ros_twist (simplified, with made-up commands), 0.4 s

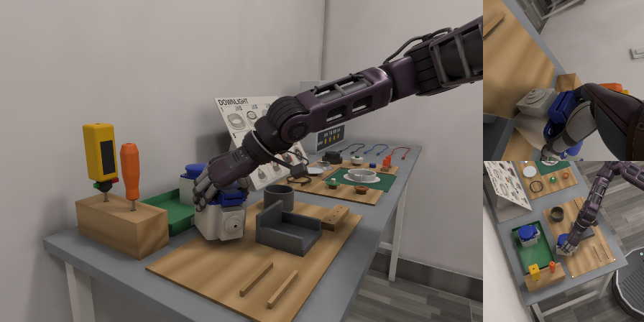R 463 -383 75, 35 -42 -84, 73 69 -4, 79, tips 12 -9 104, 17 86 105, 4 81 106, -10 80 102, -23 80 90. Base. Camera 268 138 283, 28 -93 -23, -96 -29 0

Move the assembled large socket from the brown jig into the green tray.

twist: {linear: {x: 0.005, y: -0.008, z: 0.028}, angular: {x: -0.03, y: 0.04, z: 0.14}}
gripper: {position: 0.064}
thumb: {thumb_x: 0.000, thumb_y: 0.000, thumb_z: 0.000}
index: {index_x: 0.000, index_y: 0.000, index_z: 0.000}
middle: {middle_x: 0.000, middle_y: 0.000, middle_z: 0.000}
ring: {ring_x: 0.000, ring_y: 0.000, ring_z: 0.000}
little: {little_x: 0.000, little_y: 0.000, little_z: 0.000}
cmd_vel: {linear: {x: 0.000, y: 0.000}, angular: {z: 0.000}}
